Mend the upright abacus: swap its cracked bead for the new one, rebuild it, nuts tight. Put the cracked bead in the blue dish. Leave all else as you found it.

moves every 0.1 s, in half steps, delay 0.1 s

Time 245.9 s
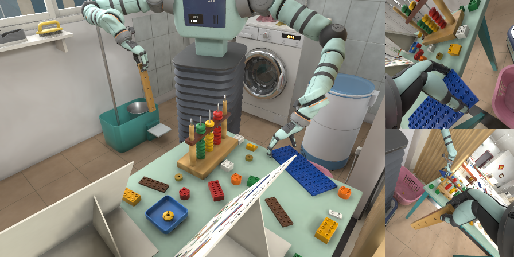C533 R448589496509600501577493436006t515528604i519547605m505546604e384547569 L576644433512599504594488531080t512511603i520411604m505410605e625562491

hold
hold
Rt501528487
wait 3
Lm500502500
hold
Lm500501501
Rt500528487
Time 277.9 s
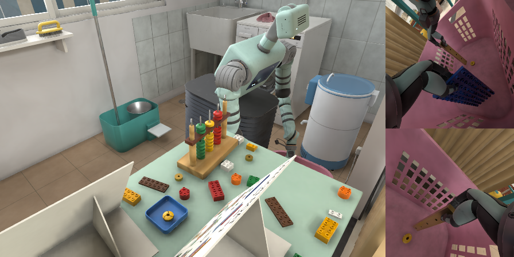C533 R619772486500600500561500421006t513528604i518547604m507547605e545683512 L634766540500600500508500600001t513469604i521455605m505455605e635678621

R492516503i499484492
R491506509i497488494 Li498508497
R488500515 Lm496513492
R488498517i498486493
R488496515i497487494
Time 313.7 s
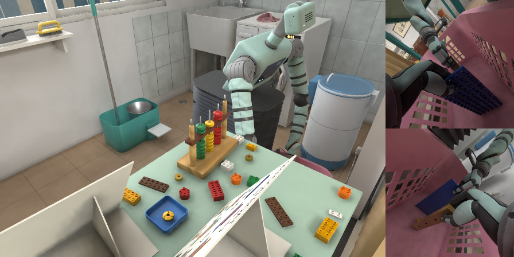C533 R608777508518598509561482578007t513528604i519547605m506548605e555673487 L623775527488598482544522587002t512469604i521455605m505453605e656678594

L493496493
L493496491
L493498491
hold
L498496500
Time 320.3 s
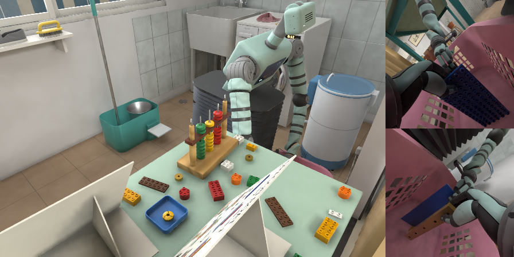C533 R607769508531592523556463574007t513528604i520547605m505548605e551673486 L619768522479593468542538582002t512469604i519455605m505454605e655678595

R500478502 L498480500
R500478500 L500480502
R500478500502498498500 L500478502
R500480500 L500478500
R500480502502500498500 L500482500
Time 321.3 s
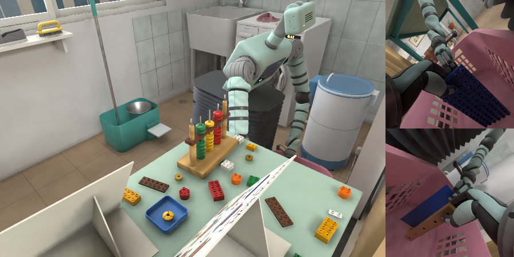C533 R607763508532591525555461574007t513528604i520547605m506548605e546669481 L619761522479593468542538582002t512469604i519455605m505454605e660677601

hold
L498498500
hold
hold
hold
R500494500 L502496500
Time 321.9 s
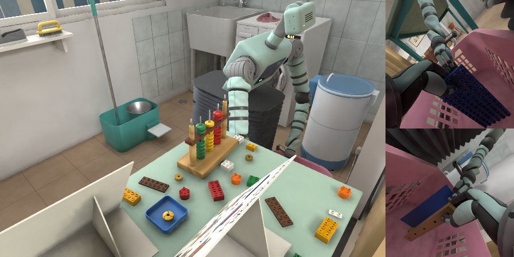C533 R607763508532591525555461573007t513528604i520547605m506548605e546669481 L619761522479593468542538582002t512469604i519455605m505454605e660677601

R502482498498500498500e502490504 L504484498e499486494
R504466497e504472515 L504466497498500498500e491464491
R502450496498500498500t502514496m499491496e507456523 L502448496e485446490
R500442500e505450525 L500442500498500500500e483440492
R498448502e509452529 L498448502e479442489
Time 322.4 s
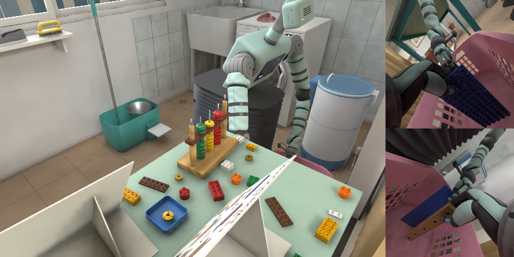C533 R609754507534591523555461574007t513528604i520547605m506548605e545660483 L620753521480592467543538582002t512469604i519455605m505454605e658667600

R500458504e516458534 L498458502e473444487
R498464504e521462539 L498464504e470448484
R495470505502500502500e534466550 L495470505502500502500e458450479
R493484505e553478563 L495486507e449460474
R495496505e539494543 Le466482482
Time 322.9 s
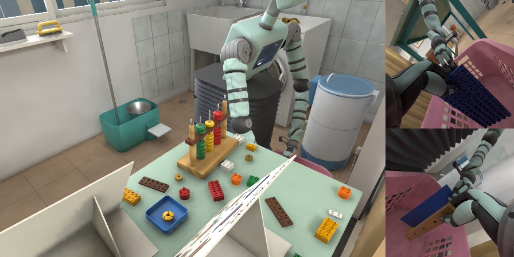C533 R608745508533591524555461574007t513528604i520547605m506548605e553650496 L619743522479592468542538582002t512469604i519455605m505454605e648653596

R500500504500500502500 L498500502
R502500500
hold
hold
hold
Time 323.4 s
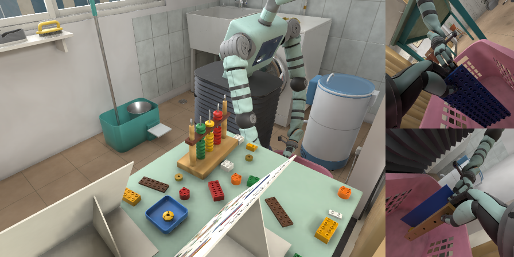C533 R608746508532592524556461573007t513528604i520547605m506548605e554650497 L619744522479592468542538582002t512469604i519455605m505454605e647653595

hold
hold
hold
R500490502t502515495 L500490502
R502488504 L502488504
R502486504 L503484504
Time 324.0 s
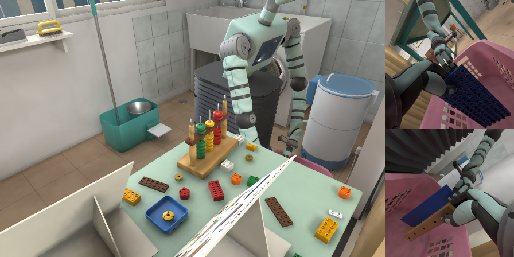C533 R608745508532592524556461574007t513528604i520547605m506548605e554650497 L619744522480593468542538582002t512469604i519455605m505454605e648653596

R503482506 L505482507
R505478507 L505480507
R505476509 L507478509
R507474509 L507476509
R507474509 L505474509
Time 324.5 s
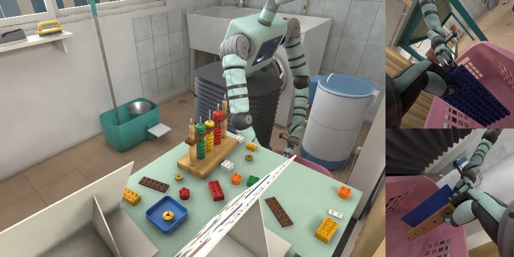C533 R609741510532592524556461574007t513528604i520547605m506548605e548648492 L621740524480593468542538582002t512469604i519455605m505454605e653652601

R505474509 L505474509
R507474509500500500500 L507476509
R507476507 L507476507
R505476509 L507474507
R505476509 L507476509
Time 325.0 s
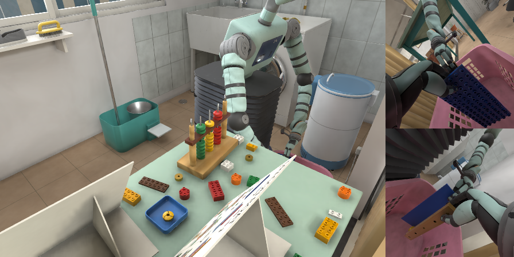C533 R611735512532592524556462574007t513528604i520547605m506548605e543644486 L623733526480593468542538582002t512469604i519455605m505454605e661650607

R505476509 L505478509
R503484506 L503486504
R502492502 L502494502
hold
hold
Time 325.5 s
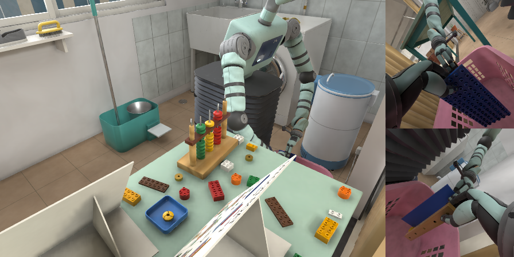C533 R612731513532592524556462574007t513528604i520547605m506548605e542643485 L624730527479592468542538582002t512469604i519455605m505454605e663649609

Lt501487495m500510494
hold
hold
R500486500e504492502 L500486500m498508495e501488494
R502470498498500498500e505476509 L502470498e495470493
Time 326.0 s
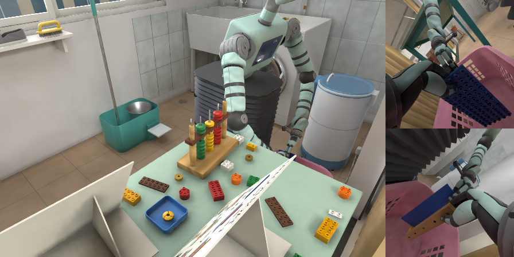C533 R612731513532592524556462574007t513528604i520547605m506548605e542642484 L624730527479592468542538582002t512470604i519455605m507454605e664648609

R502456498e510460519 L502456498498500498500e487452490
R500448500e510450521 L500448500e485442490
R500444502e508448519 L500444500e487442494
R500448502e508452519 L500450502m500509495e487446494
R500456502e511456524 L500456502e483448490
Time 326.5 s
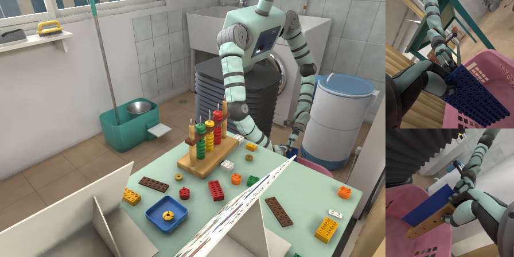C533 R613718512533592523555462574007t513528604i520547605m506548605e543629489 L625717526480592467543538582002t512470604i519455605m505454604e661633608

R500462502e515460528 L500460500e479452489
R500458502e513460526 L500460502e479452491
R498458502m499491495e513458526 L498458502e479452491
R498460504e517458528 L498458502e479452491
R498462504e518460530 L496462503e477454491
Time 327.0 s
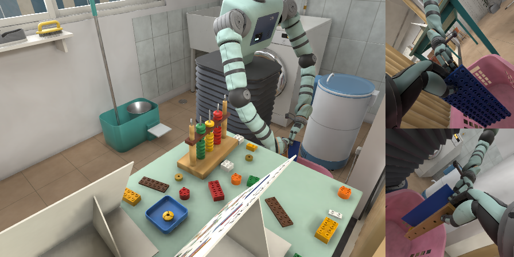C533 R613709512533592523555462574007t513528604i520547605m505548605e545620494 L625707526480592467543538582002t512470604i519455605m506454604e656622607

R496468503500500502500e525464539 L497468506502500502500e469458488
R496480503e540472549 L496480503e462468483
R498492504e532490534 L498494504
Re511500509
R500500500
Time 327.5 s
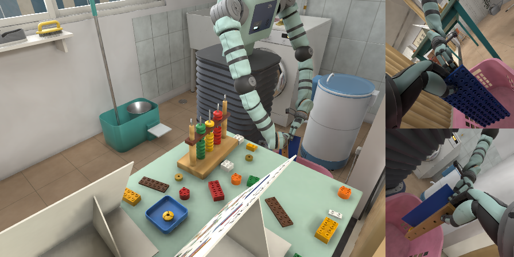C533 R612702513532592523556462574007t513528604i519547605m505547605e552611504 L624701527479592468542538582002t512470604i519455605m506454604e648613604

hold
hold
hold
hold
hold
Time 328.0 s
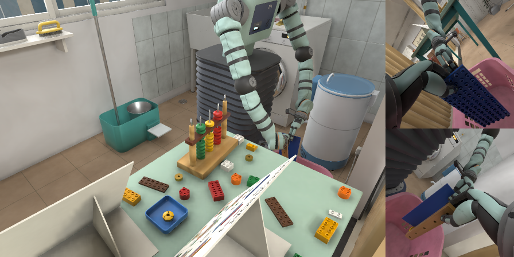C533 R612703513532592523556462574007t513528604i519547605m505547605e552612504 L624701527479593468542538582002t512470604i519455605m506454604e649613605

hold
R502490502 L500490500
R502484502502500500500 L502484502
R502478502 L502480502
R504474502 L504476502
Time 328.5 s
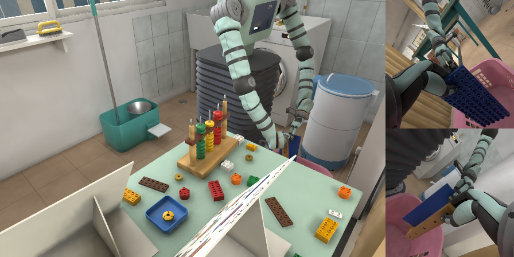C533 R613701513531592524556462574007t513528604i519547605m505547605e551611503 L624700527479593468542538582002t512470604i519455605m506454604e651613606

R503468504 L506470503
R505462505i499491496 L506466503
R505462505 L506464503t502486496
R505462505 L505462505
R507462505 L505462505
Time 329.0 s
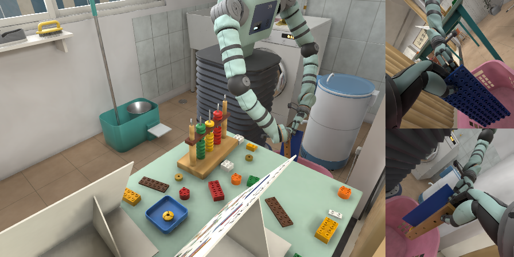C533 R614693514531592523556462574007t513528604i521547605m505547605e543607494 L626692528479593468542538583002t512470604i519455605m506454604e658609610

R507462505i498492497 L506462503
R506462503 L508464503
R506462503 L508464503
R507462505 L506462503
R505464505 L506464503
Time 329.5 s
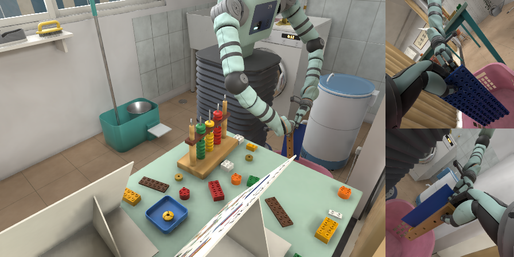C533 R617683515531592523556462574007t513528604i521547605m505547605e539601487 L628681528480593468542538582002t513470604i519455605m506454604e667603614

R504468502 L505468505
R506472503 L503472504
R504482502 L502482502
R500492502
hold
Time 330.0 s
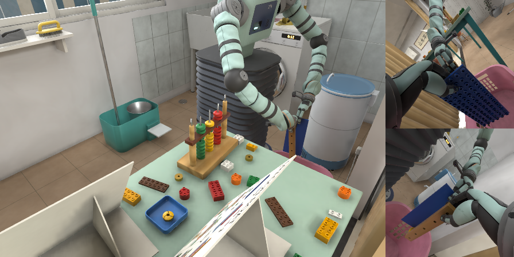C533 R618678515531592524556462574007t513528604i521547605m505547605e538598484 L629676529479593468542538582002t513470604i519455605m507454604e671600615

hold
hold
R500488502e502494504 L500488500e500490496
R502472500e503478506 L500472500498500500500e497472496
R500456500500500498500e505460511 L500456500e492456497
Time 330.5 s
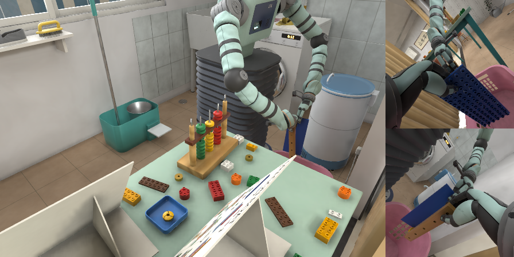C533 R618676515531592524556462574007t513528604i521547605m505547605e538597484 L629674529479593468542538582002t513470604i519455605m506454604e671599615

R498446502e503452510 L500446500e490448497
R498444502e503450510 L498444502e495444495
R500452502e505456513 L498452502e491450495
R500456502e504460515 L500458500e489454495
R500460502e506460515 L500462502e489456495
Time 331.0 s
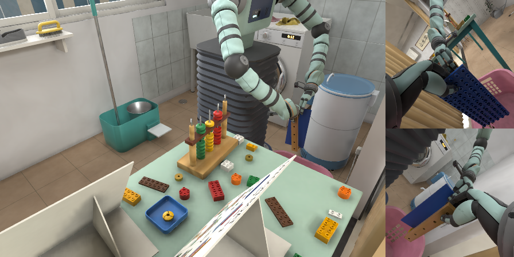C533 R618661515532592524556461573007t513528604i521547605m505547605e538582487 L630660529479592468542538582002t513470604i519455605m507454604e669583614

R500460502e506460513 L498458502e490456497
R498460502e504462515 L498460502e490458497
R498462502e504464515 L498462504e489458495
R498468502e510468519 L498468504e485462494
R498482504e512478520 L498482502e483474492
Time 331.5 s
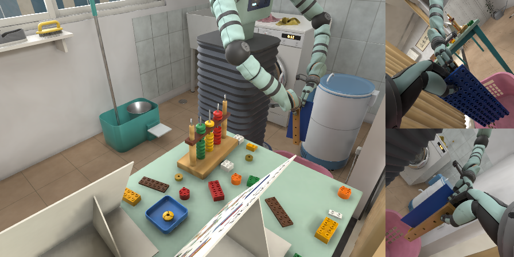C533 R618652515532592524556461574007t513528604i521547605m505547605e539573489 L629651529479592468542538582002t513470604i519455605m506454604e666573614

R498494504500500502500e509494511 Le491492495
hold
L500496500500500500500
L500494500
hold
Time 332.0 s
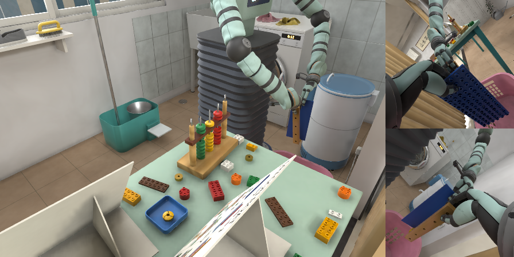C533 R618652515531592524556462574007t513528604i521547605m505547605e540571492 L629650529479592468542538582002t513470604i519455605m507454604e664570613

hold
hold
hold
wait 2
Ri497491496
hold
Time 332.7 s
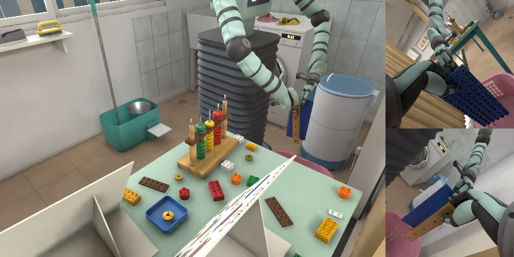C533 R618651515531592524556462574007t513528604i521547605m505547605e540571492 L629650529479592468542538582002t513470604i519455605m507454604e664570613

R500490502 L500490502
R500484500 L500484502
R500478500502500498500 L500478500
R500472502 L502472500
R502462500 L504464500t502485495i499508497m498509495
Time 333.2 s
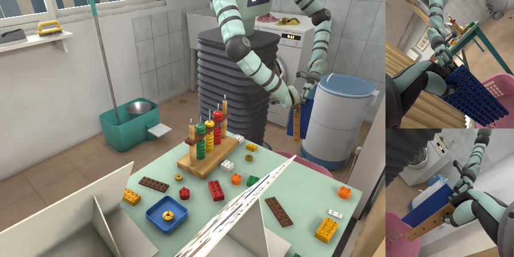C533 R618649515531592524556462573007t513528604i519548605m505547605e539569490 L629647529479592468542538582002t513470604i519455605m507454604e666568614

R502454500 L502456500
R502450500 L502450500
R502450500 L502450498
R504450500 L502450498
R504450500500500498500 L504452500
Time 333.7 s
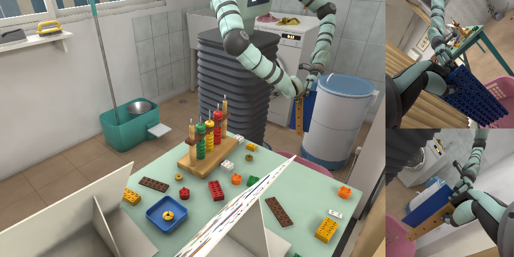C533 R619637514532592524556462573007t513528604i519548605m505547605e536562484 L630636528479592468542538582002t513470604i521455605m505454604e672561615

R502450498 L504450500
R502450500 L502450498
R504450500 L502450498
R502450500 L502450498
R502450500 L504450500
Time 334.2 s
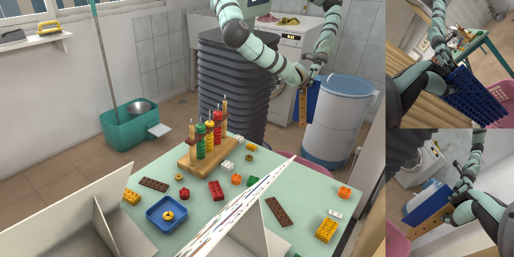C533 R620623514532592524556461573007t513528604i519547605m505547605e534551478 L632621528480592468542538582002t513470604i521455605m505454604e678550616

R504450500 L502450500
R502452500 L502452500
R502452500 L504452498
R504450498 L502450498
R504450500 L502450500
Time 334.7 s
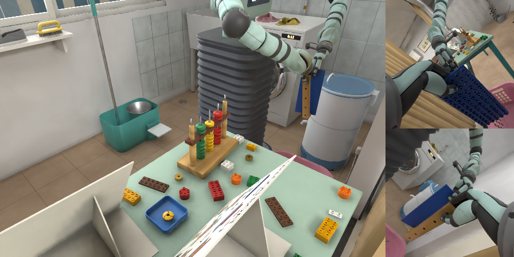C533 R621611513532592524556461573007t513528604i519548605m505547605e534543475 L633610527479592468542538582002t513470604i521455605m505454604e681542616

R502450502 L502450500
R502450500t500515495i499490496 L502450498i497509496
R504450500 L502452498
R504450500 L504452500
R502450500 L504450500
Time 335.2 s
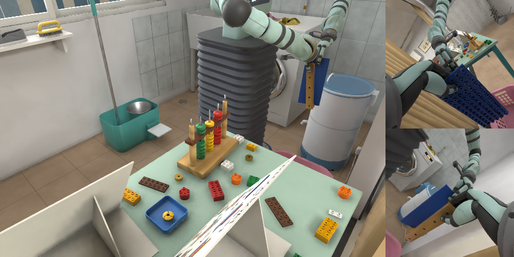C533 R622598513532592524556461573007t513528604i520547605m505547605e533534472 L634597527479592468542538582002t513470604i520455605m505454604e684530616

R502452500 L502452500
R502454500 L502454500
R502458500 L502458500
R502464500 L502464500
R502470502 L500472500
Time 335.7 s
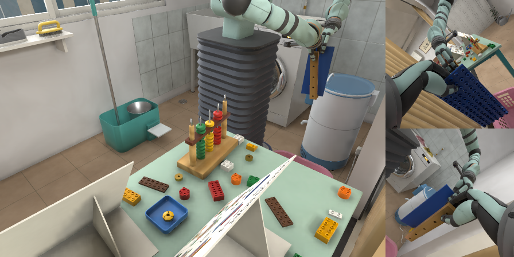C533 R623586512532592524556461573007t513528604i521547605m505547605e532525471 L635585526479592468542538582002t513470604i520455605m505454604e685518616

R500482502 L498484502
L498492502
Lt500485495m499508496
hold
hold
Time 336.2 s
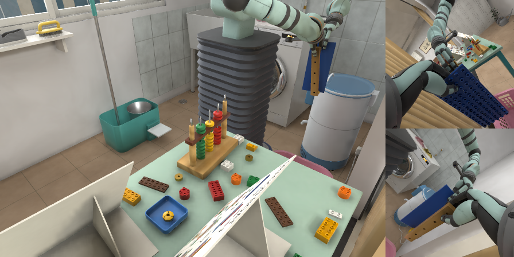C533 R623582512532592524556461573007t513528604i521547605m505547605e532523471 L635581526479592468542538582002t513470604i520455605m505454604e685515616

hold
hold
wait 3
B497496499
B493488499
B488480498
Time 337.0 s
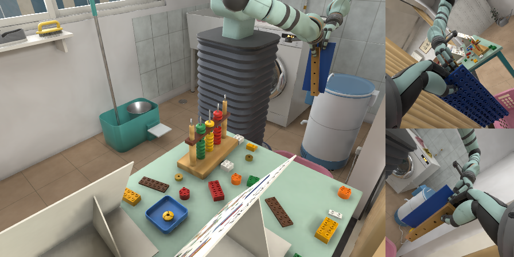C533 R623583512532592524556461573007t513528604i521547605m505547605e531523470 L634581526479592468542538582002t512469604i520455605m505454605e684515615

R488496499 B483472497
B479465496
B475459495
Rt502515495 B472454495
B470450495
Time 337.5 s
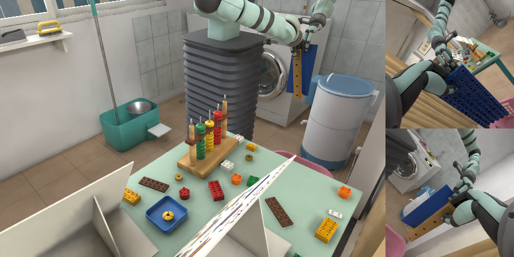C533 R599582506532592524557461572007t513528604i521547605m505547605e510523466 L611581519479592468544538582002t512469604i520455605m505454605e665515609

B468447494
B466444494
B465442494
B465442493
B466444493
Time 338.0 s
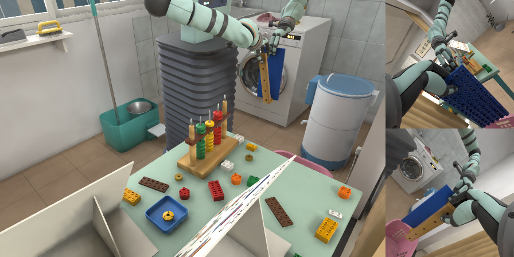C533 R562582496533592523559461571007t513528604i521547605m505547605e474523459 L575581510478592469545538581002t512469604i520455605m505454605e632515598

B467446494
B469449495
B472454495
B476459495
B479465496
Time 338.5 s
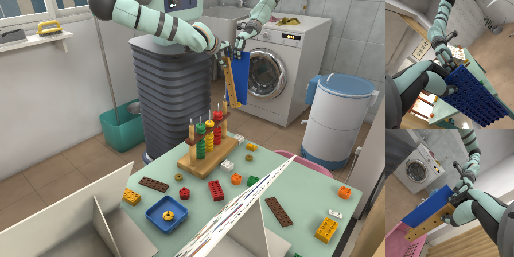C533 R525582487534591522560461570007t513528604i521547605m505547605e432523452 L537581500478593469548538579002t512469604i520455605m505454605e593515587

B483472497
B488480498
B492488499
B497494499
L505498505 B501493499
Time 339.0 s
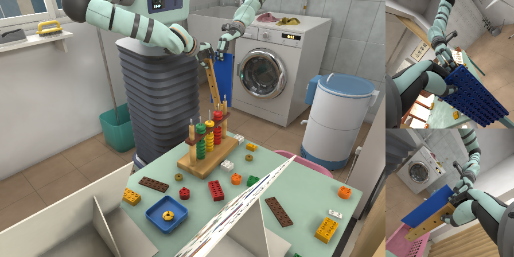C533 R513582485534591522561461569007t513528604i521547605m505547605e421523450 L526581498477593470548538579002t512469604i520455605m505454605e583515584

B504485498
B507474496
B509463494
B510454492
B512447491
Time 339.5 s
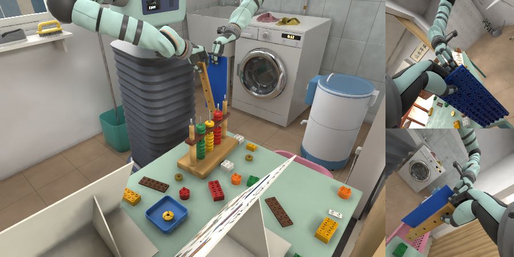C533 R502582470534592521562461568007t513528604i521547605m505547605e407523437 L515581483476592470549538578002t512469604i520455605m505454605e572515567

B514442490
Li498510495 B514439490
B514438490
B514439490
B513442490
